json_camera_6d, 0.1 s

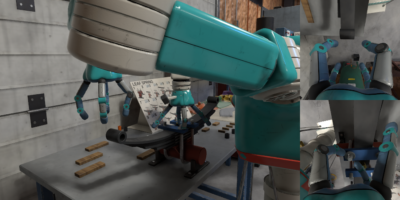R 105 90 765, 3 99 16, -6 -16 99, 32, tips 0 -23 111, 92 0 112, 0 23 111, -92 0 112. L -104 31 531, 4 98 17, 99 -6 12, 77, tips 0 45 123, 45 0 123, 0 -45 123, -45 0 123. Base. Camera 381, -3 -98 -17
{"right": {"position": [0.105, 0.090, 0.765], "rotation": [-0.998, 0.038, -0.053, -0.059, -0.159, 0.985], "gripper": 0.032, "thumb": [0.000, -0.023, 0.111], "index": [0.092, 0.000, 0.112], "middle": [0.000, 0.023, 0.111], "ring": [-0.092, 0.000, 0.112]}, "left": {"position": [-0.104, 0.031, 0.531], "rotation": [-0.133, -0.169, 0.977, 0.990, -0.058, 0.125], "gripper": 0.077, "thumb": [0.000, 0.045, 0.123], "index": [0.045, 0.000, 0.123], "middle": [0.000, -0.045, 0.123], "ring": [-0.045, 0.000, 0.123]}, "base": [0.000, 0.000, 0.000]}

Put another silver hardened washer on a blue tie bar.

{"right": {"position": [0.110, 0.065, 0.776], "rotation": [-0.998, 0.038, -0.053, -0.058, -0.160, 0.985], "gripper": 0.032, "thumb": [0.000, -0.023, 0.111], "index": [0.095, 0.000, 0.108], "middle": [0.000, 0.023, 0.111], "ring": [-0.095, 0.000, 0.109]}, "left": {"position": [-0.104, 0.030, 0.531], "rotation": [-0.133, -0.169, 0.977, 0.990, -0.058, 0.125], "gripper": 0.077, "thumb": [0.000, 0.045, 0.123], "index": [0.045, 0.000, 0.123], "middle": [0.000, -0.045, 0.123], "ring": [-0.045, 0.000, 0.123]}, "base": [0.000, 0.000, 0.000]}
